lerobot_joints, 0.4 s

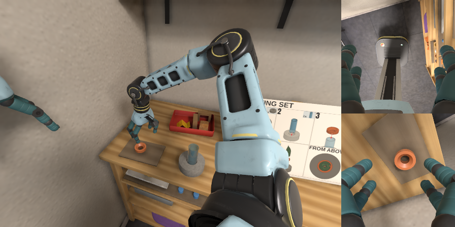R joints -34 129 10 96 -62 56 118, 484 -420 124, 8 -4 -100, 22 97 -2, 71, tips 18 -43 131, 19 44 131, -19 43 131, -19 -43 131. L joints 130 -12 -109 44 -44 101 -36, 470 -75 371, 0 0 -100, 0 -100 0, 112, tips 19 66 131, 19 -66 131, -19 -66 131, -19 66 131. Torso joints 644. Base. Head -55 35. Camera 105 -75 581, 47 -67 -58, -82 -57 0
{"right_j1.pos": -34.3, "right_j2.pos": 128.9, "right_j3.pos": 10.2, "right_j4.pos": 96.1, "right_j5.pos": -61.6, "right_j6.pos": 56.5, "right_j7.pos": 118.0, "right_grip.pos": 63, "right_thumb_x.pos": 18.2, "right_thumb_y.pos": -43.2, "right_thumb_z.pos": 130.8, "right_index_x.pos": 18.6, "right_index_y.pos": 43.5, "right_index_z.pos": 130.7, "right_middle_x.pos": -18.6, "right_middle_y.pos": 43.2, "right_middle_z.pos": 131.0, "right_ring_x.pos": -18.6, "right_ring_y.pos": -42.9, "right_ring_z.pos": 131.2, "left_j1.pos": 130.3, "left_j2.pos": -12.2, "left_j3.pos": -109.4, "left_j4.pos": 43.7, "left_j5.pos": -43.5, "left_j6.pos": 101.0, "left_j7.pos": -36.4, "left_grip.pos": 100, "left_thumb_x.pos": 18.6, "left_thumb_y.pos": 66.1, "left_thumb_z.pos": 131.0, "left_index_x.pos": 18.6, "left_index_y.pos": -66.1, "left_index_z.pos": 131.0, "left_middle_x.pos": -18.6, "left_middle_y.pos": -66.1, "left_middle_z.pos": 131.0, "left_ring_x.pos": -18.6, "left_ring_y.pos": 66.1, "left_ring_z.pos": 131.0, "t1.pos": 643.9, "forward.pos": 0.0, "left.pos": 0.0, "turn_left.pos": 0.0, "pan.pos": -55.1, "tilt.pos": 35.1}

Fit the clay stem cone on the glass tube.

{"right_j1.pos": -40.5, "right_j2.pos": 131.1, "right_j3.pos": 14.1, "right_j4.pos": 91.9, "right_j5.pos": -59.8, "right_j6.pos": 53.9, "right_j7.pos": 119.1, "right_grip.pos": 63, "right_thumb_x.pos": 18.1, "right_thumb_y.pos": -43.2, "right_thumb_z.pos": 130.9, "right_index_x.pos": 18.6, "right_index_y.pos": 43.4, "right_index_z.pos": 130.8, "right_middle_x.pos": -18.6, "right_middle_y.pos": 42.9, "right_middle_z.pos": 131.0, "right_ring_x.pos": -18.6, "right_ring_y.pos": -43.0, "right_ring_z.pos": 131.0, "left_j1.pos": 130.3, "left_j2.pos": -12.2, "left_j3.pos": -109.4, "left_j4.pos": 43.7, "left_j5.pos": -43.5, "left_j6.pos": 101.1, "left_j7.pos": -36.3, "left_grip.pos": 100, "left_thumb_x.pos": 18.6, "left_thumb_y.pos": 66.1, "left_thumb_z.pos": 131.0, "left_index_x.pos": 18.6, "left_index_y.pos": -66.1, "left_index_z.pos": 131.0, "left_middle_x.pos": -18.6, "left_middle_y.pos": -66.1, "left_middle_z.pos": 131.0, "left_ring_x.pos": -18.6, "left_ring_y.pos": 66.1, "left_ring_z.pos": 131.0, "t1.pos": 643.9, "forward.pos": 0.2, "left.pos": 0.1, "turn_left.pos": 0.0, "pan.pos": -55.0, "tilt.pos": 35.1}
